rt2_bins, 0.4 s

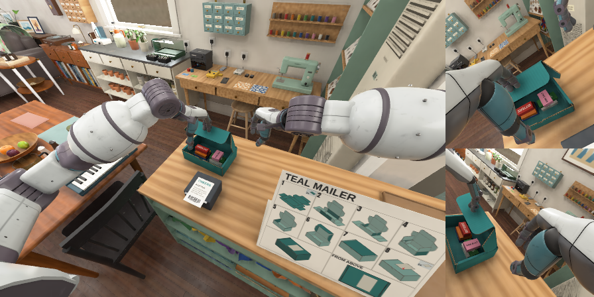R 603 -77 242, 16 14 -98, 96 22 19, 38, tips 21 28 154, 30 87 155, 6 87 154. L 618 156 209, 1 0 -100, -92 39 -1, 104, tips 21 5 153, 29 -119 155, 6 -120 155. Base. Head 6 46. Camera 119 8 661, 69 7 -72, 10 -99 0

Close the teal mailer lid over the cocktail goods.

0 128 128 128 128 128 128 175 128 128 128 128 128 128 128 128 128 131 127 127 128 128 128 29 128 128 128 129 127 128 128 129 127 128 128 128 128 128
